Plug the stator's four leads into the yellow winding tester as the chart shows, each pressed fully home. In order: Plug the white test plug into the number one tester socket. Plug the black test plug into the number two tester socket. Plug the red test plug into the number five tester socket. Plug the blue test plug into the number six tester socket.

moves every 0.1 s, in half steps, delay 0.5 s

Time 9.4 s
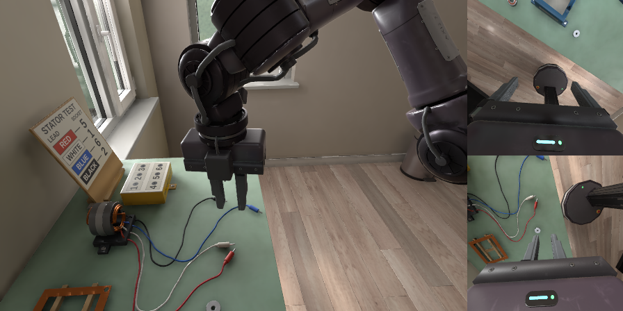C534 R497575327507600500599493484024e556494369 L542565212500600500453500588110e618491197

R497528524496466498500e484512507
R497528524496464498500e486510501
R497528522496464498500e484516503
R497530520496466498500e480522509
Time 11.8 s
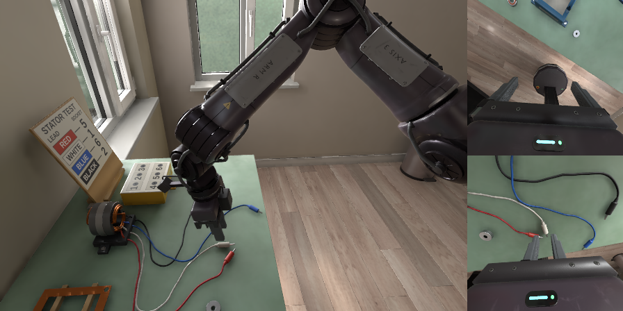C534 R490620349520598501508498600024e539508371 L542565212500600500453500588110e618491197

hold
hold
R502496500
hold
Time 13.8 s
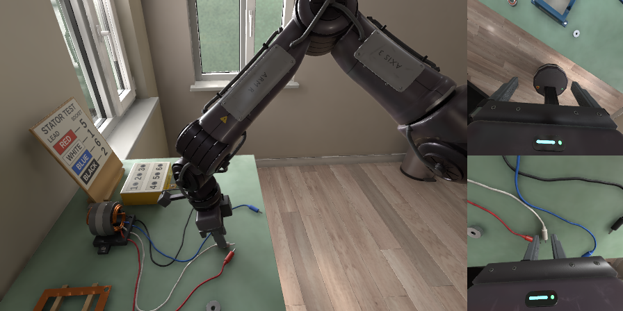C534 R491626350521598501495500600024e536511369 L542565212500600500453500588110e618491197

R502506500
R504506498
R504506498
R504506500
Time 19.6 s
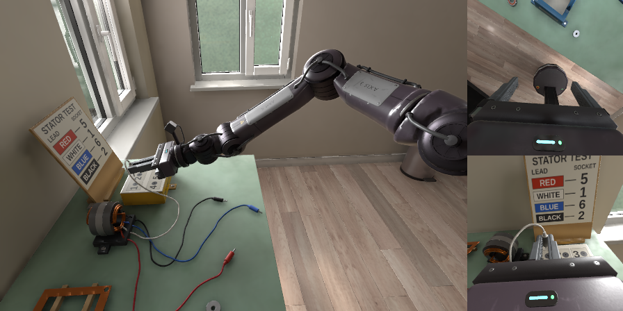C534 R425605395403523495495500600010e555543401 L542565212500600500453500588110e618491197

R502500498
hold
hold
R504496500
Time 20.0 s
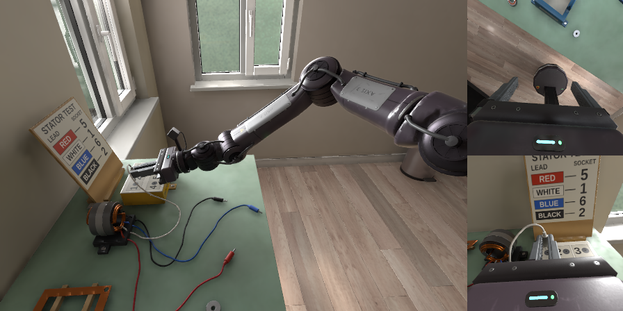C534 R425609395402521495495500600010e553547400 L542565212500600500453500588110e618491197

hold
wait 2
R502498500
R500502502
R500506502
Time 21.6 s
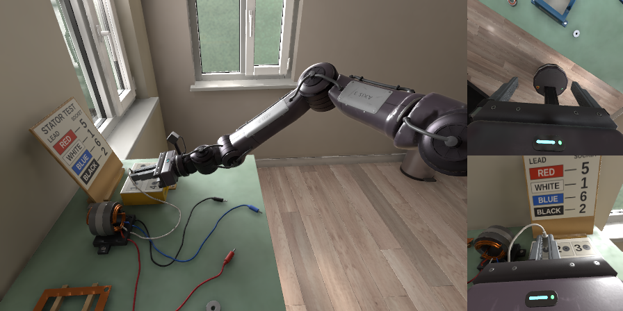C534 R425612396402521495495500600010e552550400 L542565212500600500453500588110e618491197

R504514500500502496500
R504516500500500496500
R504516500
R504522500502500494500
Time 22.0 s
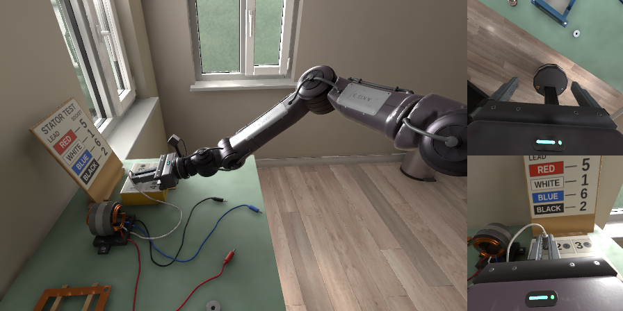C534 R425614395402520495495500600010e552552400 L543565212500600500453500588110e618491197

R506526500502500492500
R506532500
R506536500502500490500
R506542500
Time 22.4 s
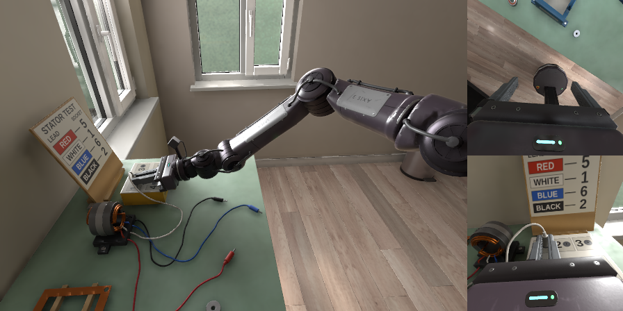C534 R425615396402520495495500600010e551553399 L543565212500600500453500588110e618491197

R506546500502500488500
R506548500
hold
R506546500
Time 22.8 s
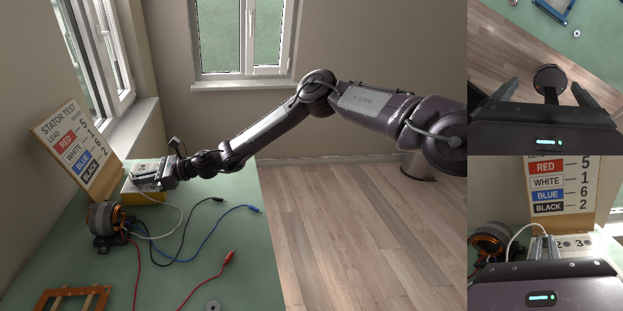C534 R425615396402520495495500600010e551554399 L543565212500600500453500588110e618491197

R506540500
R506536500500500490500
R506530500
R506526500
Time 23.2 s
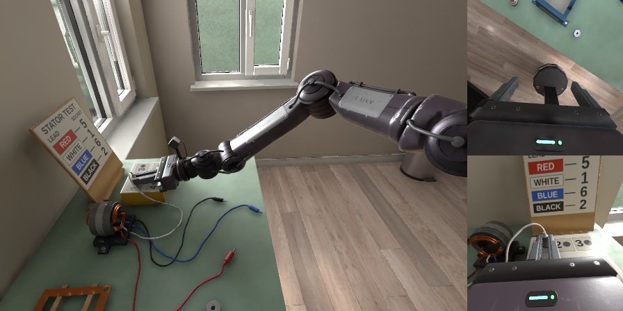C534 R425615396402520496495500600010e551555399 L543565211500600500453500588110e618491197

R504520500500498494500
R504514500
R504510500500500496500
R504504500
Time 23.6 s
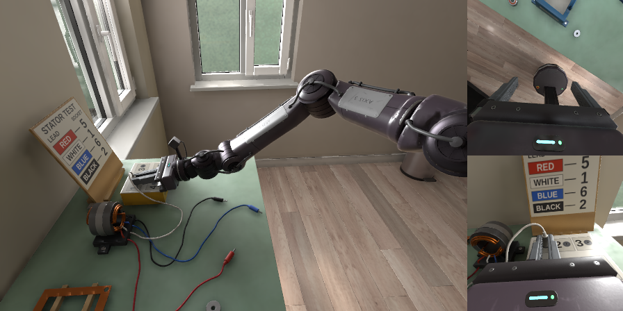C534 R425615396402520496496500600010e551554399 L543565211500600500453500588110e618491197

R504502500
hold
hold
R504500500502500498510
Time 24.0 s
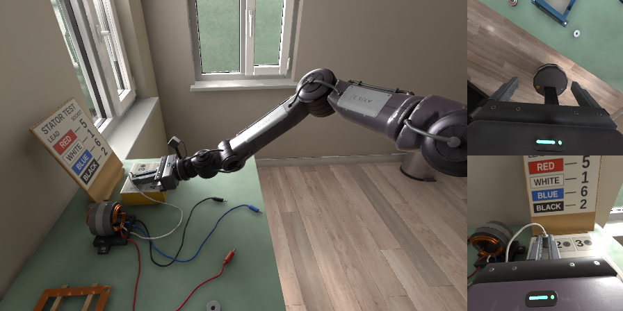C534 R425615396402520495495500600010e551554399 L543565212500600500453500588110e618491197

R504500500502500498514
R504500500500500500500
hold
hold
R506494498500500498500
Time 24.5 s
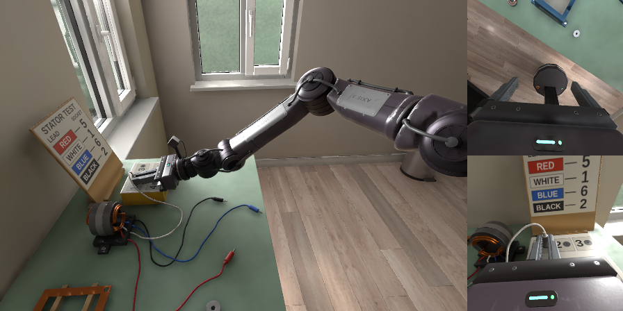C534 R424615396402521495495500600010e552553399 L542565212500600500453500588110e618491197

R518490499500502490500
R532488501497504482500
R544480500497504474500
R552474500497506468500
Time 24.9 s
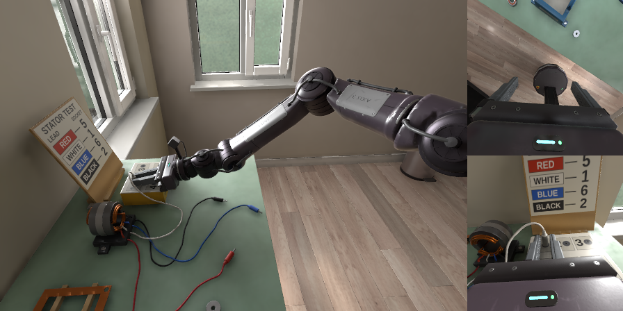C534 R425616396402521495495500600024e552553399 L542565212500600500453500588110e618491197

R554470500495506466500
R554470498495506466500
R556470498497506464500
R556472496497506464500
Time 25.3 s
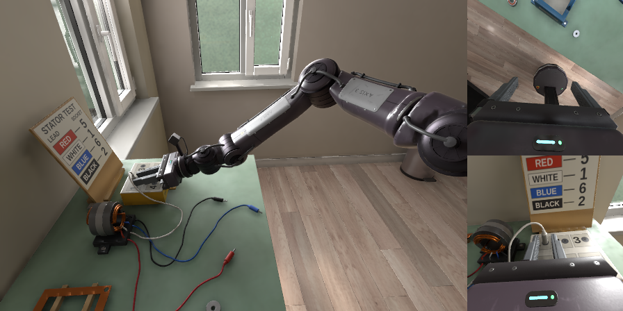C534 R429615396405531496497502600024e555542401 L542565212500600500453500588110e618491197

R556476494495506464500
R558478494495506464500
R560482494495506466500
R560488492497506466500
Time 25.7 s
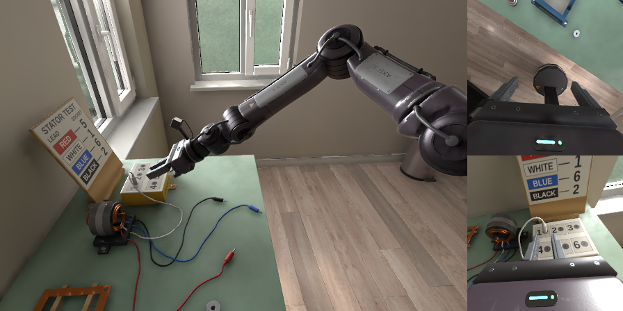C534 R441608396416554500503505600024e563525400 L543565212500600500453500588110e618491197

R560494492497506464500
R560498492495506464500
R562506490495506464500
R560512490497506466500
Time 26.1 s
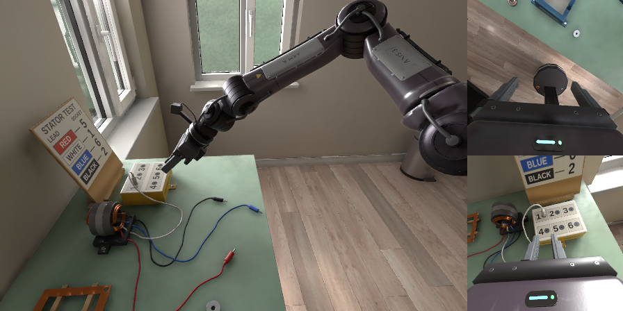C534 R452604395431573501508507599024e567518398 L542565212500600500453500588110e618491197

R556520490495506466500
R554528490495506464500
R548536490495506464500
R542542492497506466500
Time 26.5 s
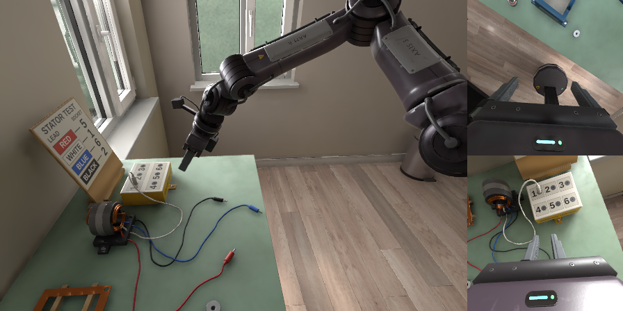C534 R466603393456590501516507599024e568510394 L542565212500600500453500588110e618491197

R534548493497506466500
R528548495495506466500
R520546497495504470500
R514540497497504476500
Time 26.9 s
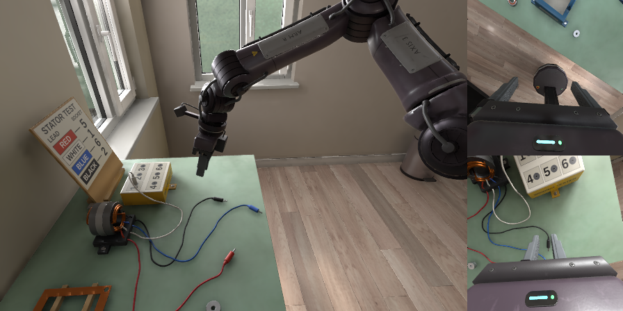C534 R477607391479598499521505598024e563509391 L543565212500600500453500588110e618491197

R510530498499504482500
R506518500500502488500
R504506500
hold
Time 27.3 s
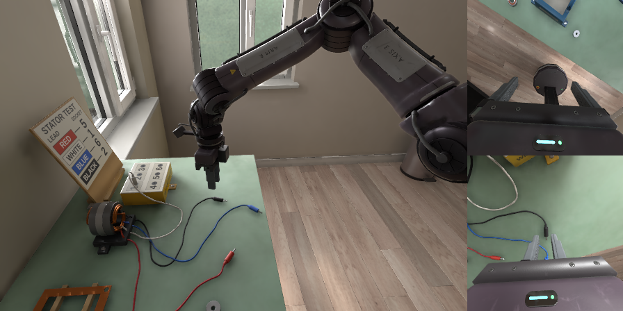C534 R485619390508600496528502596024e547516386 L542565212500600500453500588110e618491197

R504498500500500500500
hold
hold
R500508498
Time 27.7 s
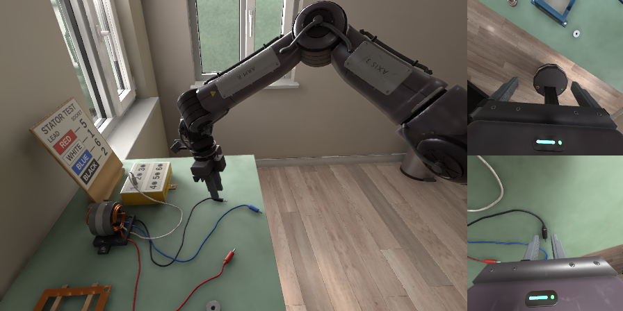C534 R486625390520598495530499595024e540519382 L542565212500600500453500588110e618491197

R500518498500500502500
R502520500498500502500
R502516500
R504512500
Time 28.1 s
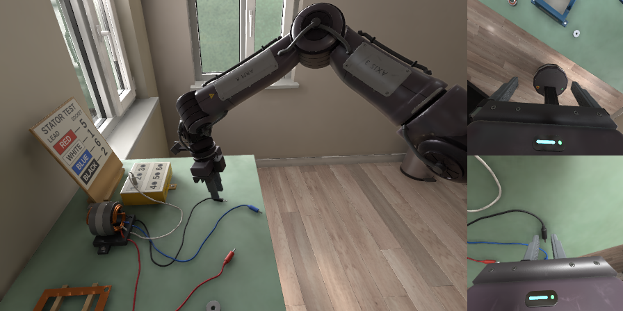C534 R486626390521598494530499595024e540519381 L543565212500600500453500588110e618491197

R504506498
R504502498
hold
hold
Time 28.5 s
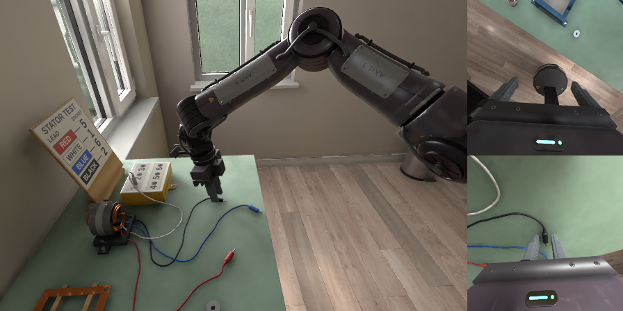C534 R485629390520598494530500596024e539521382 L542565212500600500453500588110e618491197

R502496500500500502476
hold
R504498500
hold
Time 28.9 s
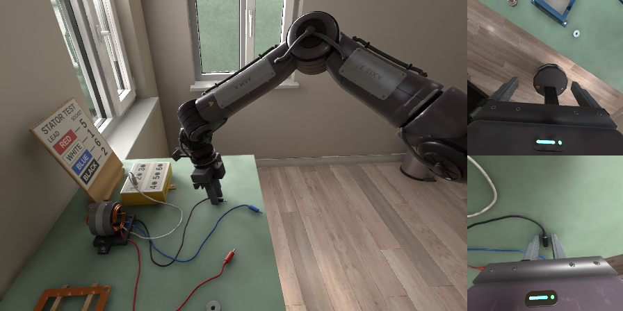C534 R485631390520598494530500596024e539523382 L542565212500600500453500588110e618491197

hold
hold
hold
hold
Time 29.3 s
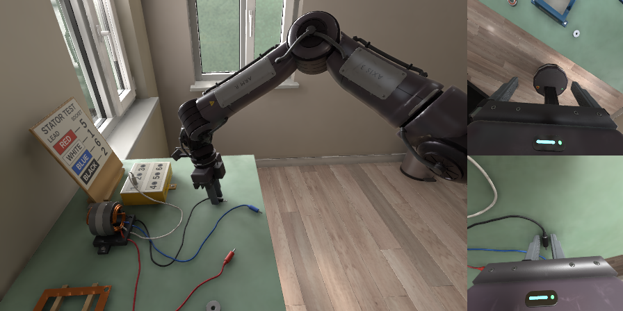C534 R485631390519598494530500596014e539523383 L542565212500600500453500588110e618491197

R502480500502500508500
R500462500503498516500
R500444500505496524500
R498434502505496530500e567458525
R492428504505496532500
R484428507505496534500
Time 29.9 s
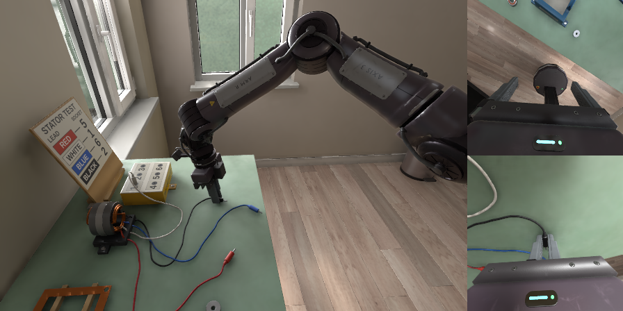C534 R485631390519598494530500596010e539523383 L542565212500600500453500588110e618491197

R474432509507496534500
R469434513507496534500
R463438516505496534500
R457444518505496536500
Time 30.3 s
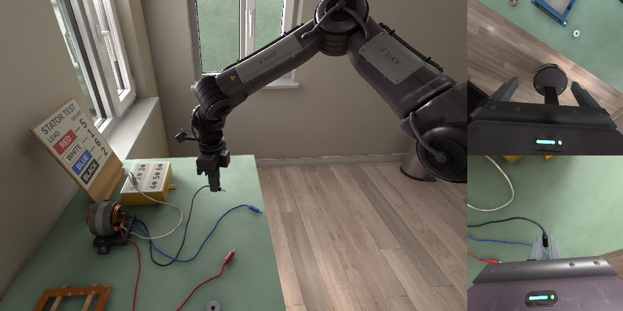C534 R484618390499600497527503596010e552515389 L543565212500600500453500588110e619491197

R449452518507496536500
R443458520507496536500
R437468521505494534500
R435476521505494534500
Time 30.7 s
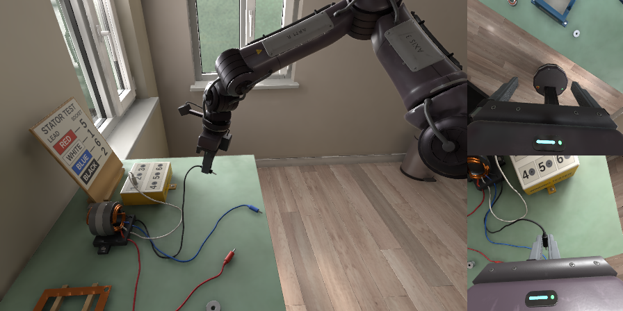C534 R478604393473596502523504597010e566508392 L542565212500600500453500588110e618491197

R435484521507496536500
R433490521507496536500
R433494519505496536500
R433502519505496536500
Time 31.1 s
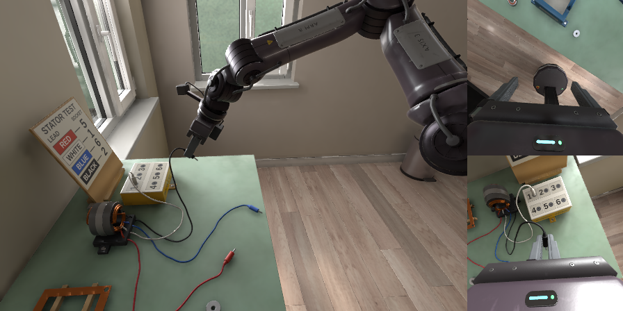C534 R463593398446584505517506598010e573510395 L543565212500600500453500588110e618491197

R433510517507496536500
R433518515507496536500
R436528511507496536500
R444534508505496536500
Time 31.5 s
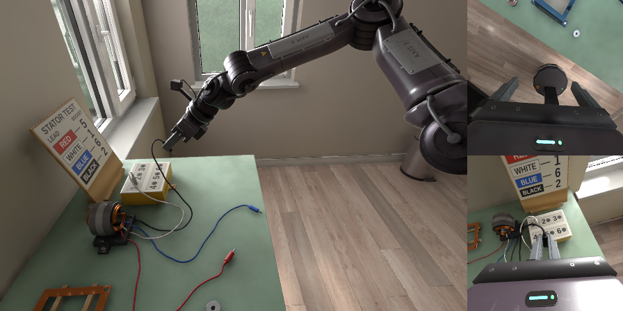C534 R447591403425566506512505599010e570517399 L542565212500600500453500588110e618491197

R460540506505496532500
R476542503505496528500
R488536500505498520500
R496526498503498514500
